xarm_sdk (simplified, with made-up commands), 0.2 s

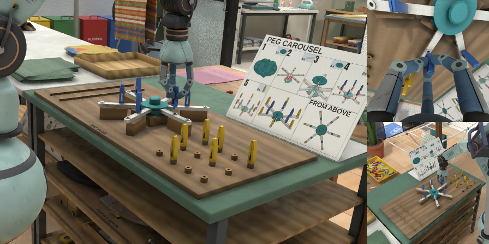R 486 42 964, 5 1 -100, 100 2 5, 9, tips 0 -8 146, 13 7 146, -13 7 146. Base. Camera -295 -907 1302, 62 71 -32, 77 -63 8
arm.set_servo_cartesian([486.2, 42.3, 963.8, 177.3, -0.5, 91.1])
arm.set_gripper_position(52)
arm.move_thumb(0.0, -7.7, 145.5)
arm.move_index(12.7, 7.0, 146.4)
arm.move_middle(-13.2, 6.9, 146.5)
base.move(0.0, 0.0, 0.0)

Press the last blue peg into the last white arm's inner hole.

arm.set_servo_cartesian([485.7, 43.0, 956.6, 175.4, -0.7, 91.4])
arm.set_gripper_position(0)
arm.move_thumb(0.0, -0.6, 141.9)
arm.move_index(-0.5, 0.8, 139.7)
arm.move_middle(0.7, 1.6, 139.5)
